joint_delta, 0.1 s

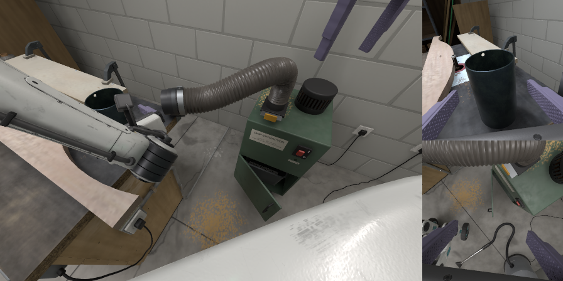R joints 138 -11 113 81 42 89 120, 426 -454 1149, 0 0 -100, 0 -100 0, 128. L joints 123 -5 -135 119 56 -91 151, 525 118 1000, 86 37 -34, 40 -92 0, 128. Torso joints 349. Camera 142 -24 1311, 59 -20 -78, -32 -95 0

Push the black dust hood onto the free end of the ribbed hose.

R501501499498499502501500 L439566501456418495437500 T499
